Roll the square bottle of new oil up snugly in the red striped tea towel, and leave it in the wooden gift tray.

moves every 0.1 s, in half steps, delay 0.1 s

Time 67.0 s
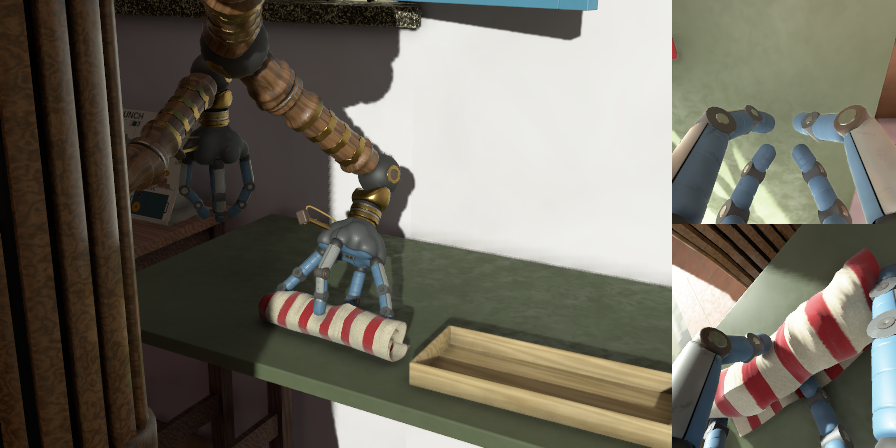C517 R493653610464574443540567562046t500468680i625500674m500533681r378500675e456531597 L436625676500600500402500480035t500527679i527500679m500473679r472500679e397589585

R501500498490500509500t500518492m500474488r494500496
R502496501t500508496i513500490m500488495r483500489
R504496506508500497500t500497498i519500485m500501498r482500488
R510498513515500491500t500501498m500498498r486500490e487480510
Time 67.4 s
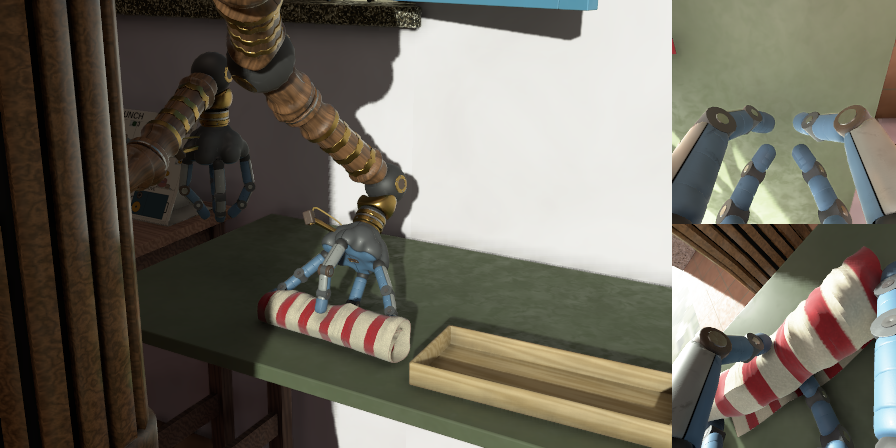C517 R494653610462570439537572559047t500467680i634500668m500534680r364500666e465536596 L436625676500600500402500480035t500527679i527500679m500473679r472500679e397589585

R512496516518502488500t500495499m500503498r491500492
R515494520524502486500t500498499i508500493m500502499r493500494
R517494521525500483500t500492499i505500496m500508499
R516492523526500481500t500497500m500503500
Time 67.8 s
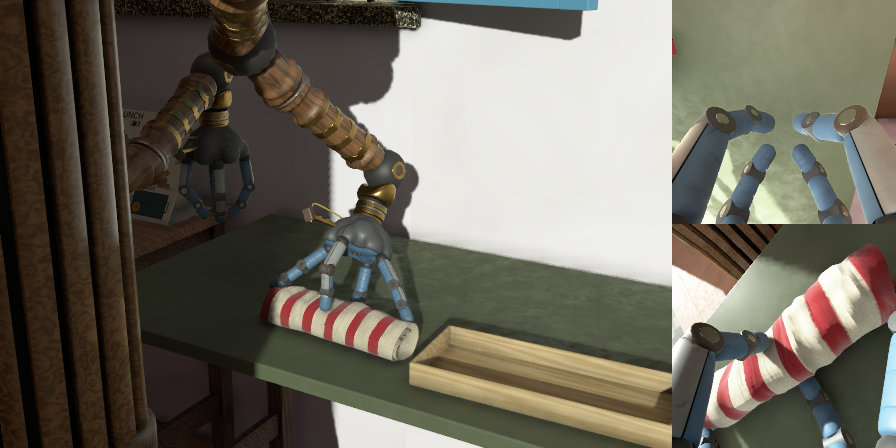C517 R497653616469582452544557569055t500462678i645500658m500537678r354500658e456529598 L436625676500600500402500480035t500527679i527500679m500473679r472500679e397589585

R512490516528502482500t500494501i501500499m500507501
R507486510530502481500t500491501m500511501e437456503
R499482493531500479500e421454495
R490480478531500479500
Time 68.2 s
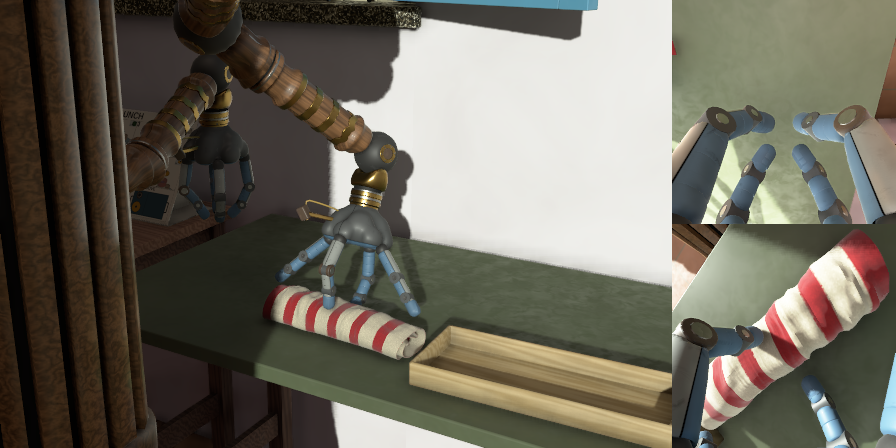C517 R499651619479593469551537577072t500454679i646500657m500546679r354500657e446522598 L436625676500600500402500480035t500527679i527500679m500473679r472500679e397589585

R485490465531500479500
R484500462529502478500
R490514469526502481500e426518460
R497522481523500484500t500504500m500496500e439542455
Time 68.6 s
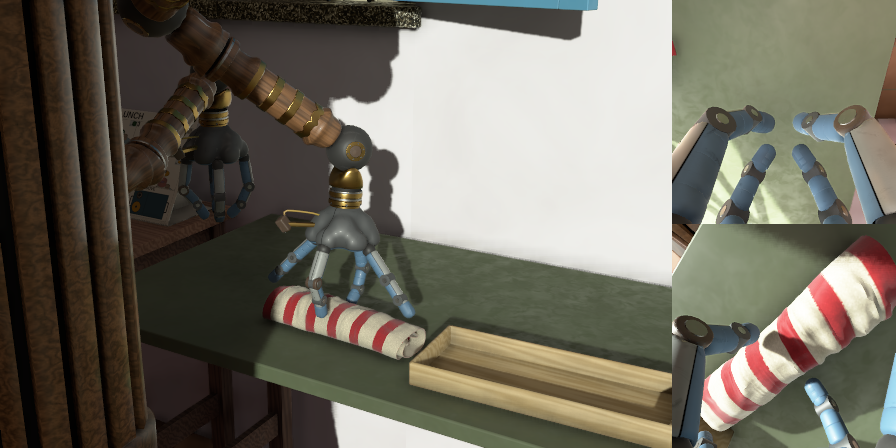C517 R496650613494599492556510582079t500451679i646500657m500550679r354500657e426515594 L435625676500600500402500480035t500527679i527500679m500473679r472500679e397589585

R500520489513500490500t500509500m500491500e467536470
R500510496t500513500m500487500
R502504496t500513500m500487500
Rt500513499m500487499
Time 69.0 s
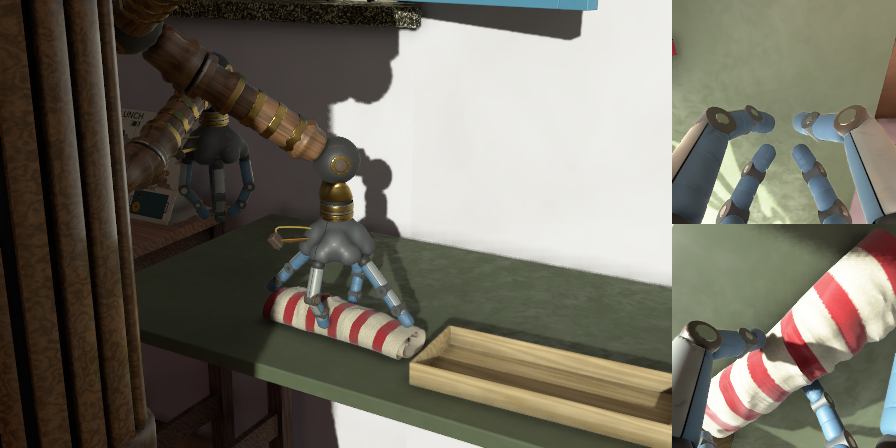C517 R496654612500600500556500583058t500462679i646500657m500540679r354500657e417521587 L436625676500600500402500480035t500527679i527500679m500473679r472500679e398589586

Rt500513499m500486499
Rt500502499m500492499
Rt500510496i498500502m500485494r502500502
Rt500518492i494500505m500474488r506500505
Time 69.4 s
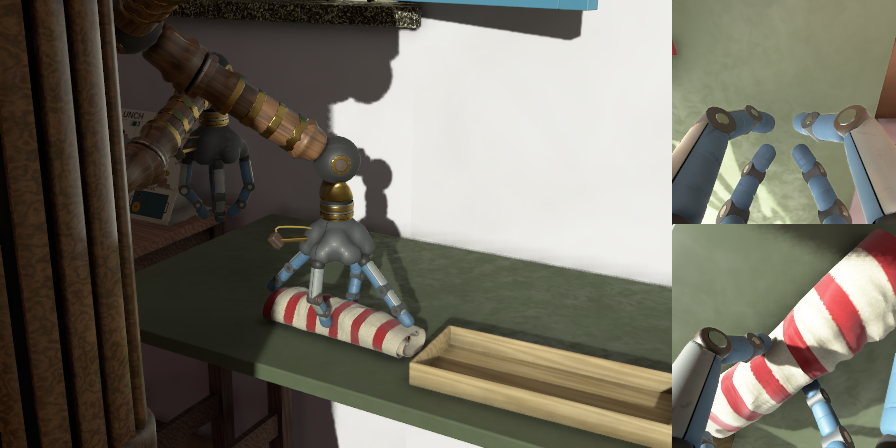C517 R496653612500600500556500583048t500467680i646500658m500535681r354500658e417521587 L436625676500600500402500480035t500527679i527500679m500473679r472500679e398589586

R501502498t500523489i492500506m500468483r509500508
Ri492500506r508500507
Ri492500506r508500506
Ri492500506r508500506
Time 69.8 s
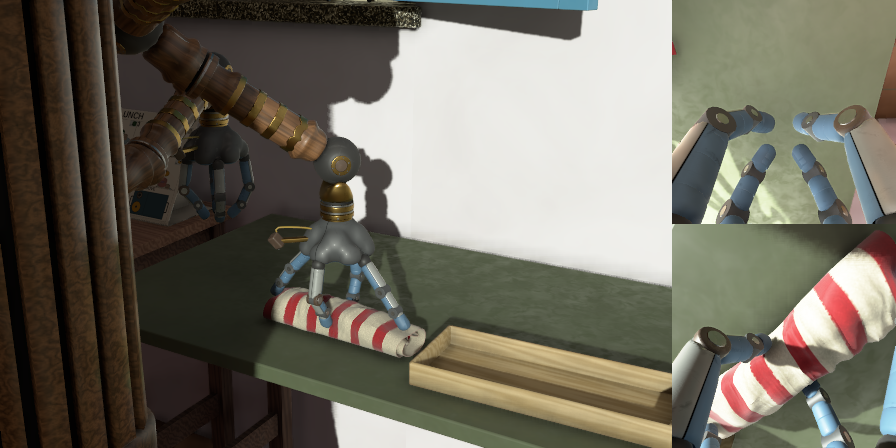C517 R496654612499600500556501583047t500468680i638500664m500535681r362500665e417521587 L436625676500600500402500480035t500527679i527500679m500473679r472500679e398589586

Ri492500505r506500504
Ri492500505
Ri492500505
Ri492500505
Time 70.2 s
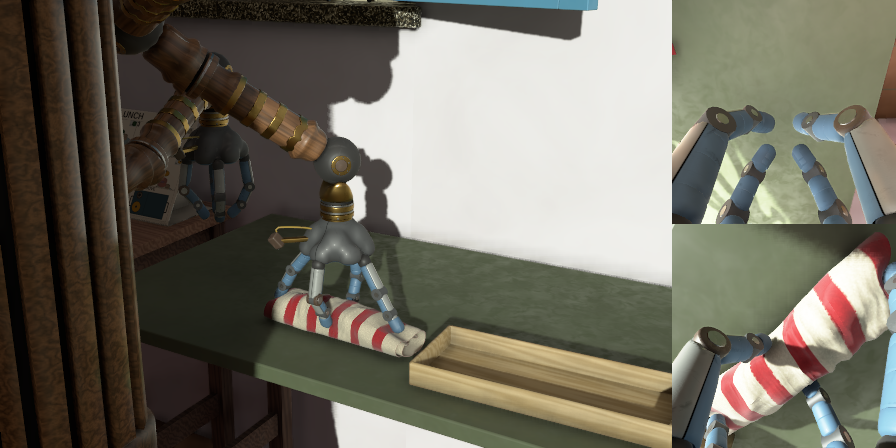C517 R496654612499600500556501583047t500468680i627500672m500535681r374500673e417521587 L436625676500600500402500480035t500527679i527500679m500473679r472500679e398589586

Ri492500504r497500498
hold
Ri495500502
Ri495500502
hold
R501500498t500524488i497500501m500466482
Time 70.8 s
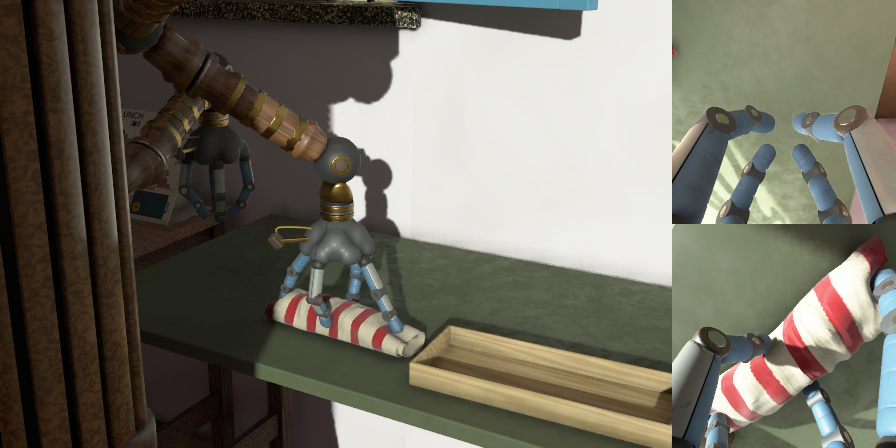C517 R496654612499600500556501583047t500468680i619500676m500535681r375500673e417521587 L436625676500600500402500480035t500527679i527500679m500473679r472500679e398589586

R503492497t500533482i498500501m500455472r496500497
R504480495t500534480m500453470
R509454495i497500501
R512428492t500534480
R518410488r495500497e492448512
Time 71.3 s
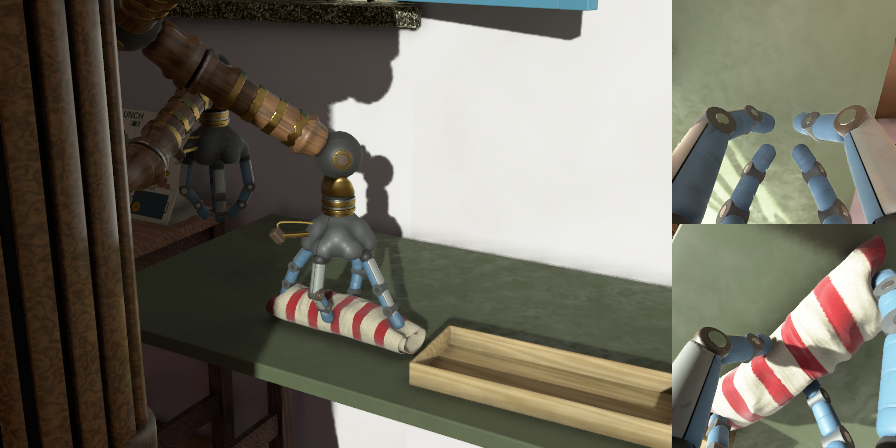C517 R498649612499600500556501583047t500468680i618500676m501535681r376500674e416518587 L436625676500600500402500480035t500527679i527500679m500473679r472500679e398589586

R526402481501498498500e500444515
R548416471e516464518
R568440460503498499500i498500502e536488523
R583468452503498499500e554510526
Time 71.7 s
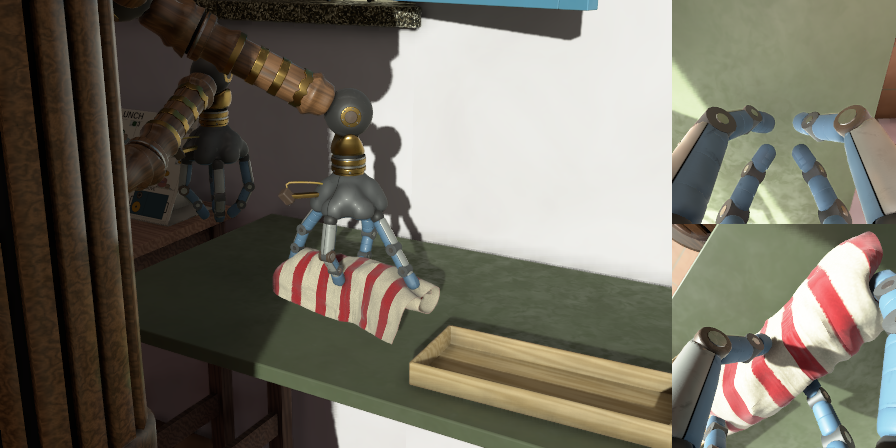C517 R506629607501600501555499584047t500468680i618500675m501535681r371500671e417508591 L435625676500600500402500480035t500527679i527500679m500473679r472500679e398589586

R592486447503498497500e563524526
R592498445503496497500e570534525
R591498444503496497500e573536522
R590498446505496498500e577538519
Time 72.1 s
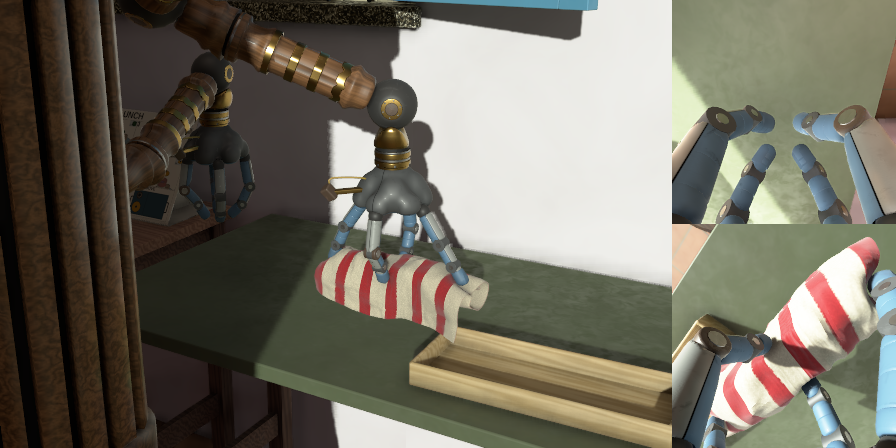C517 R523627597502600503553497585047t500468680i618500676m502535681r371500671e427512595 L436625676500600500402500480035t500527679i527500679m500473679r472500679e398589586

R590498446506498496500e580536516
R591500444504498495500e582536512
R590498446503496497500e588536509
R590498446505496498500e592536506
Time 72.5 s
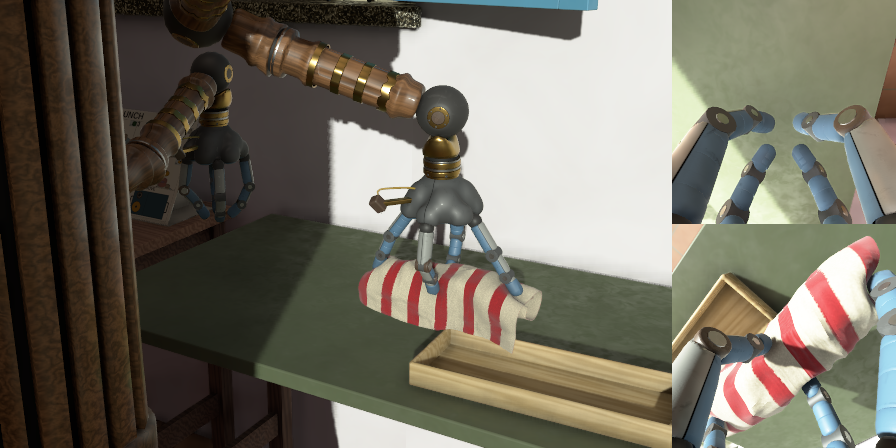C517 R543627586504600506551493586047t500468680i618500677m502535681r371500671e444520598 L436625676500600500402500480035t500527679i527500679m500473679r472500679e397589585

R590498446506496496500e593534502
R590496446504498495500i498500500e593532498
R588496445504498495500e595530492
R581496451504496495500e590524490
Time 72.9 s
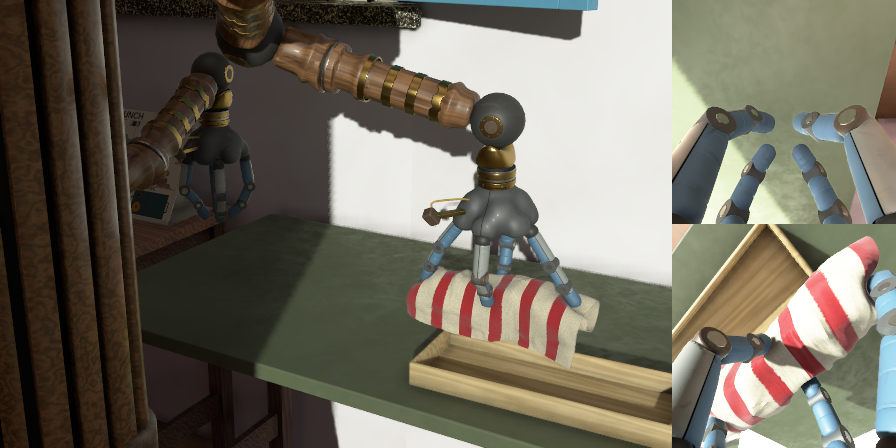C517 R563628575505599509548490587046t500468680i617500677m502535681r371500671e464528599 L436625676500600500402500480035t500527679i527500679m500473679r472500679e397589585

R572498456503496497500i498500501e580520487
R552496466503498497500e560514489
R532496477
R513494490
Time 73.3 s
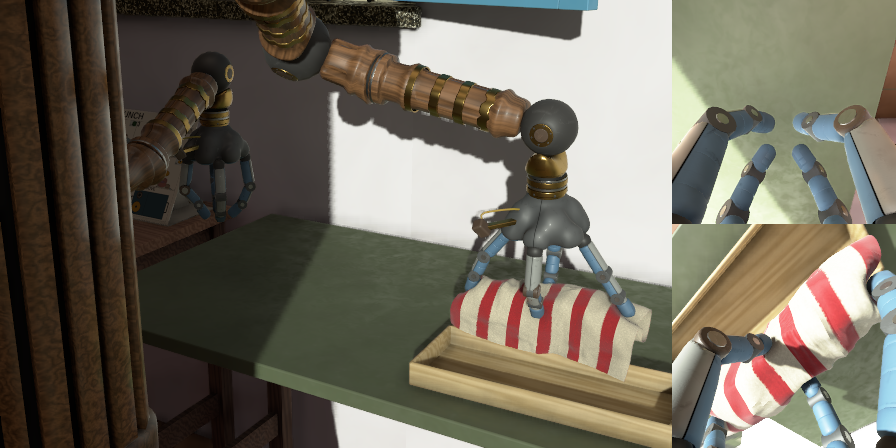C517 R579628566506599512546487588046t500468680i617500676m502535681r371500671e481533597 L436625676500600500402500480035t500527679i527500679m500473679r472500679e397589585

R502494496
hold
hold
hold
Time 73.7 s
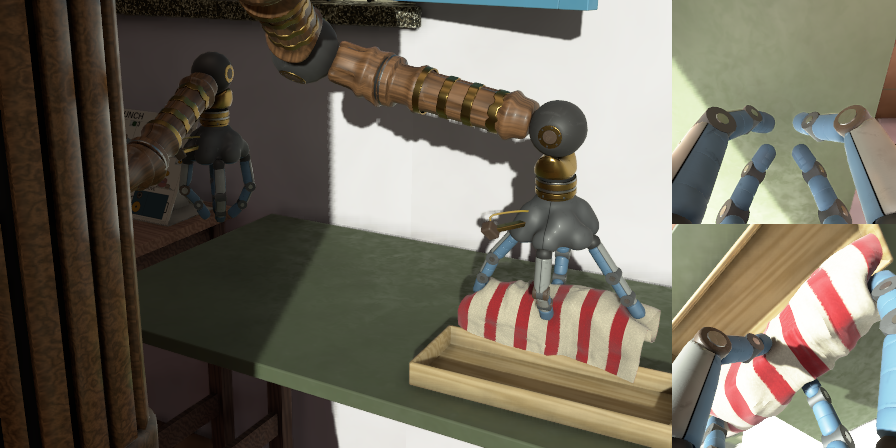C517 R581628565507599512546486588046t500468680i617500676m502535681r371500671e483533596 L436625676500600500402500480035t500527679i527500679m500473679r472500679e397589585

hold
hold
hold
R496494500
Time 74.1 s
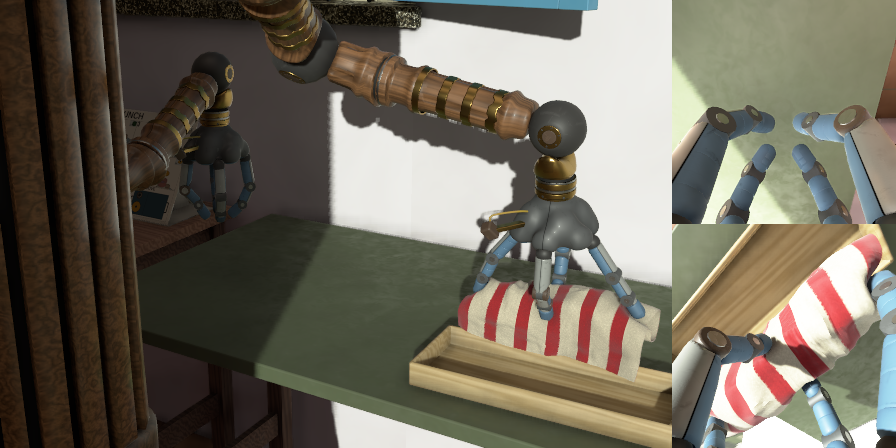C517 R581628565507599512546486588046t500468680i617500676m502535681r371500671e483533596 L436625676500600500402500480035t500527679i527500679m500473679r472500679e397589585

hold
hold
hold
R500504504503500499500
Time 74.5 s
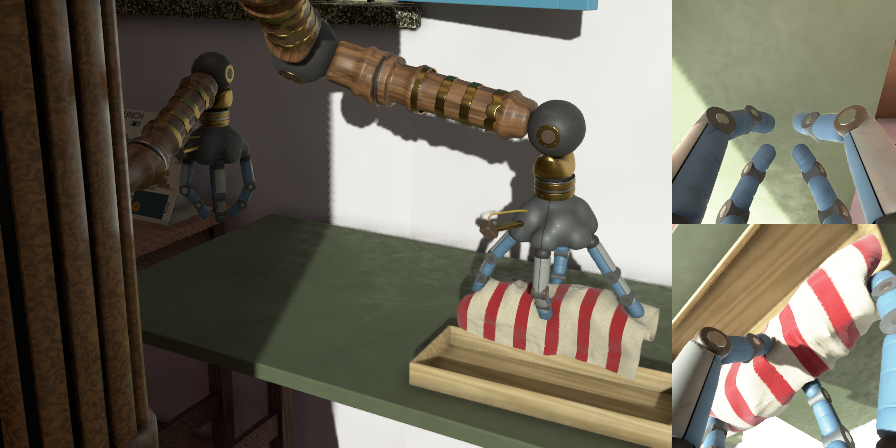C517 R581628565507599512546486588046t500468680i617500676m502535681r371500671e483533596 L436625676500600500402500480035t500527679i527500679m500473679r472500679e397589585

R501514512505500498500
R504526519505500498500
R505536522506500496500e503514493
R497542507506500496500e500518491
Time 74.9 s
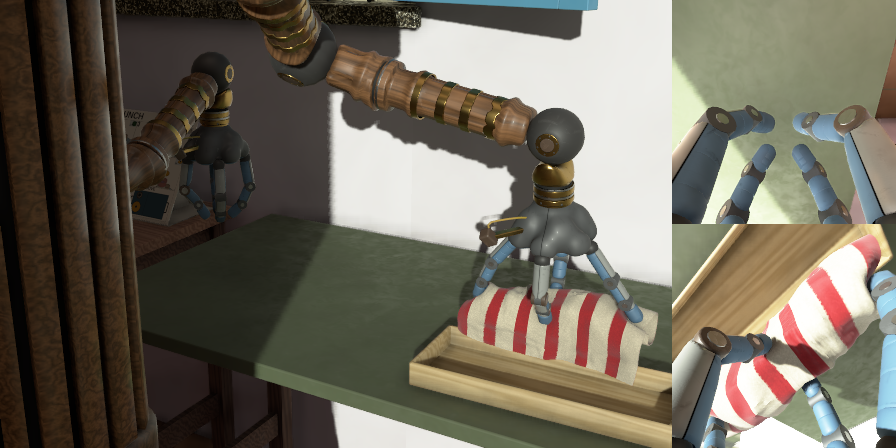C517 R582632568508599514546483587046t500468680i617500676m502535681r371500671e483535595 L436625676500600500402500480035t500527679i527500679m500473679r472500679e397589585

R486544487505500498500e497524488
R480538471e497524488
R477534463497500501500e497522488
R478530466491500505500e498520490
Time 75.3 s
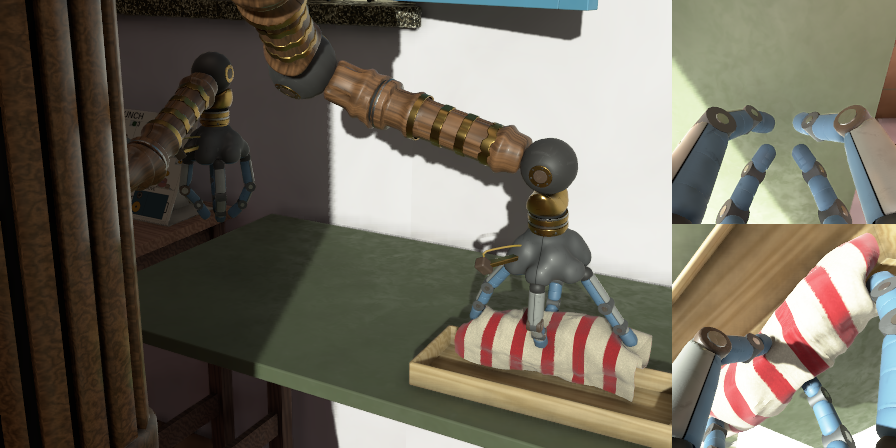C517 R579643566510598517545481587046t500468680i616500677m503535681r371500671e482541592 L436625676500600500402500480035t500527679i527500679m500473679r472500679e397589585

R479530469488500508500e500518489
R484526473485500509500e504514491
R487520479485500509500e507508494
R490512483485500509500
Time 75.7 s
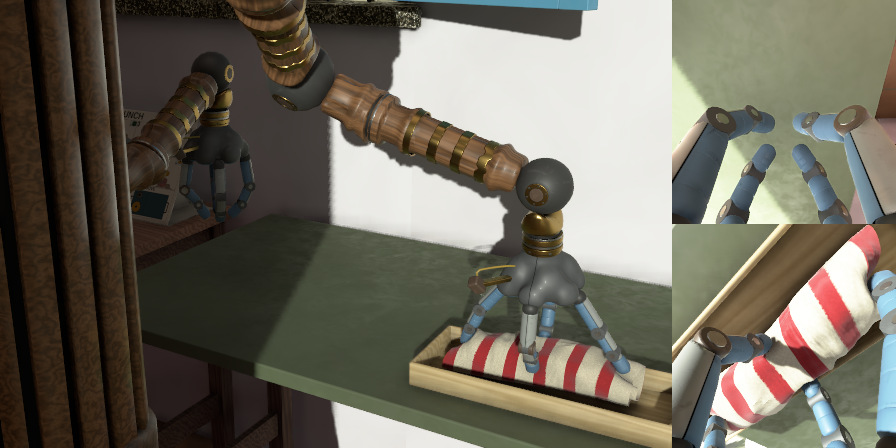C517 R576649560505599509546490588047t500468680i618500676m501535681r371500671e482544591 L436624676500600500402500480035t500527679i527500679m500473679r472500679e397589585

R492508488486500507500i498500501
Rt500523487i506500497m500465480r496500497
R495502496497500501500t500503496i516500491m500489493r490500493
Rt500488499i522500487m500508498
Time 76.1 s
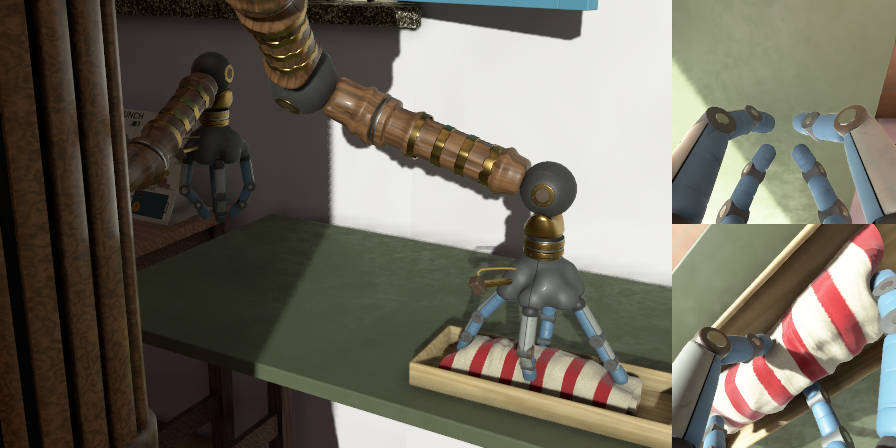C517 R575651557500600500546500589047t500469680i619500675m500535681r370500671e483545590 L436625676500600500402500480035t500527679i527500679m500473679r472500679e397589585

Rt500486500i519500487m500511499r485500487
Rt500486500i513500490m500513500
Rt500495500i505500496m500507500r490500491
Rt500501500i505500496m500501500r494500494
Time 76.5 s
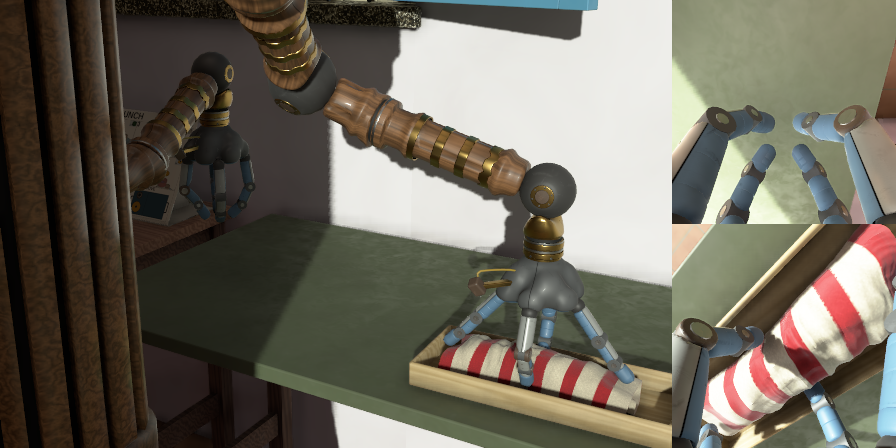C517 R574652557500600500546500589072t500453679i642500661m500545678r360500663e483545590 L436625676500600500402500480035t500527679i527500679m500473679r472500679e397589586

Rt500502500i503500497r497500497
Rr497500497
Ri502500498r497500497
Rr494500494
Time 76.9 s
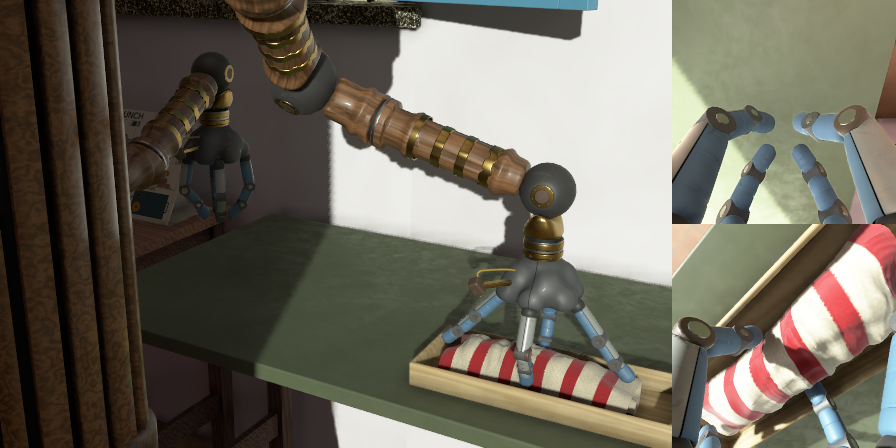C517 R574652557500600500546500589071t500455679i643500660m500545678r360500663e483545590 L436625676500600500402500480035t500527679i527500679m500473679r472500679e397589586

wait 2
R498488499
R498472499
R500452500e501476513
R501434498t500496500i503500497m500504500e501468518
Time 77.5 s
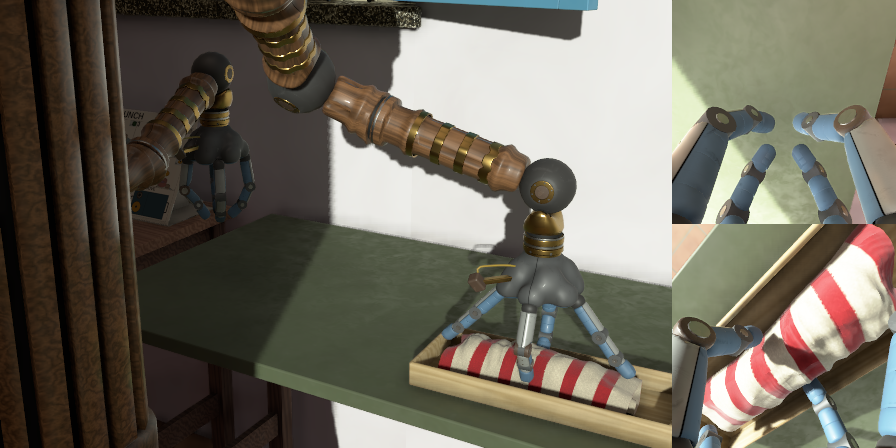C517 R574649557500600500546500589070t500455678i644500660m500545678r360500663e482544591 L436625676500600500402500480035t500527679i527500679m500473679r472500679e397589586

R498422499t500491500m500509500e497464521
R496418498t500491500m500509500e496464520
R498418499e498464519
R499426497e502466516
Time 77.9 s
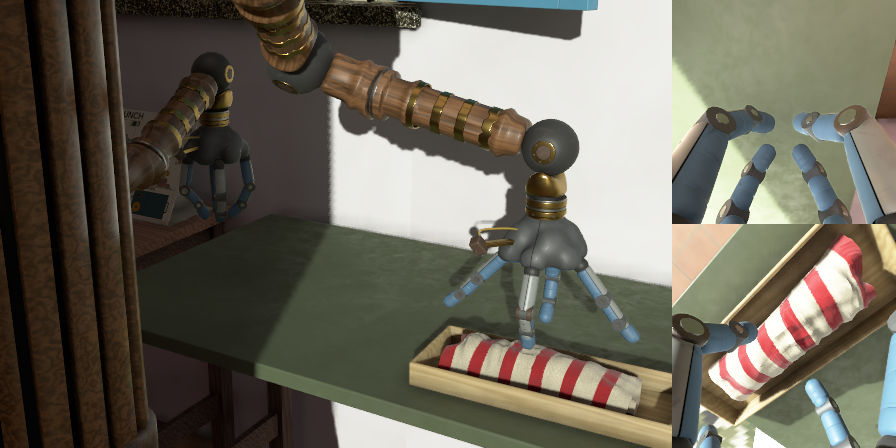C517 R574633557500600500546500589085t500447679i643500660m500552678r360500663e481536595 L436625676500600500402500480035t500527679i527500679m500473679r472500679e397589585

R501444498
R501464498
R499484497
hold
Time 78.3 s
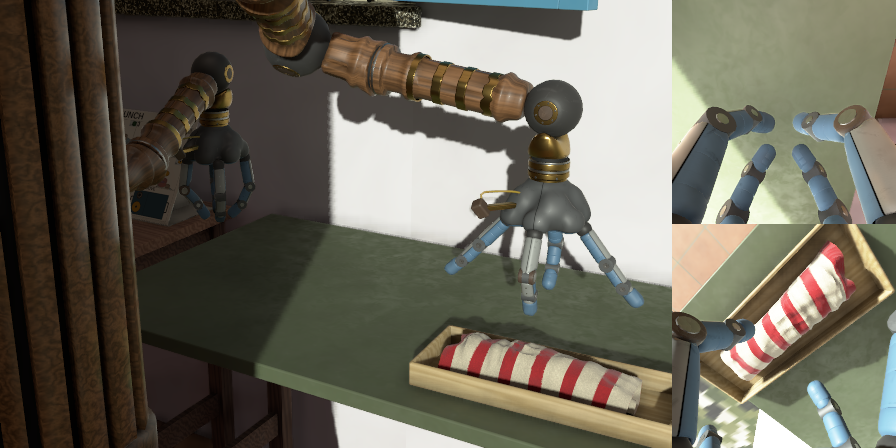C517 R574621557500600500546500589090t500445679i643500660m500555679r360500663e481531598 L436625676500600500402500480035t500527679i527500679m500473679r472500679e398589586

hold
hold
hold
hold
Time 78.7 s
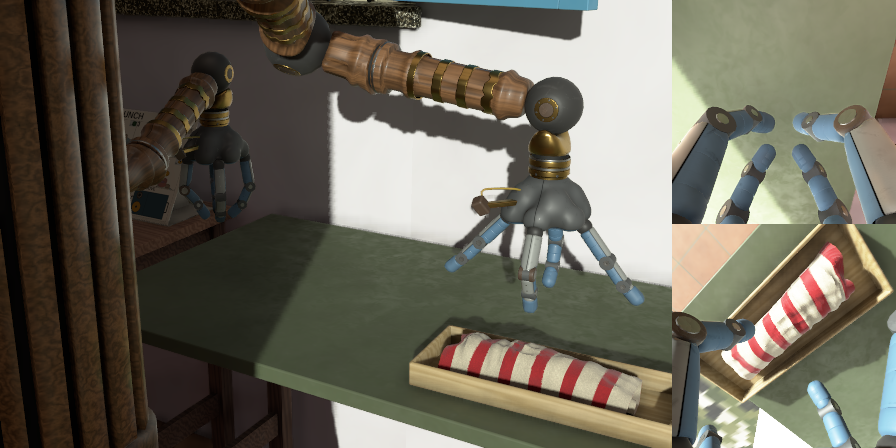C517 R574621557500600500546500589090t500445679i643500660m500555679r360500663e481530598 L436625676500600500402500480035t500527679i527500679m500473679r472500679e397589586

hold
hold
hold
hold
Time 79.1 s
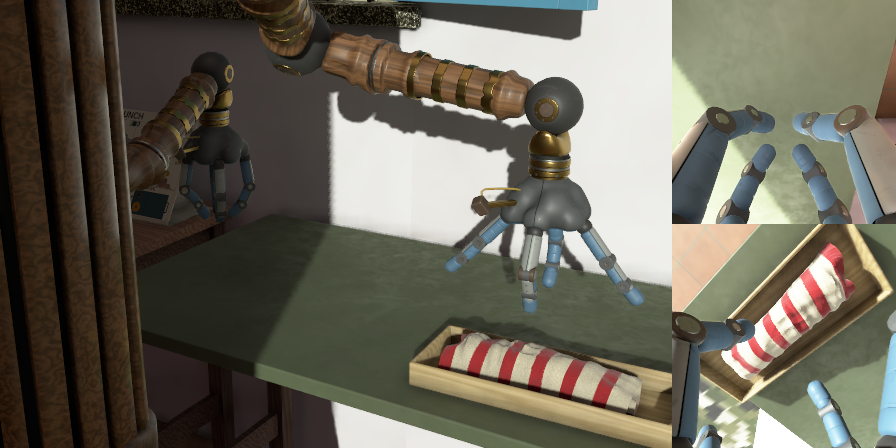C517 R574621557500600500546500589090t500445679i643500660m500555679r360500663e481530598 L436625676500600500402500480035t500527679i527500679m500473679r472500679e397589586

done
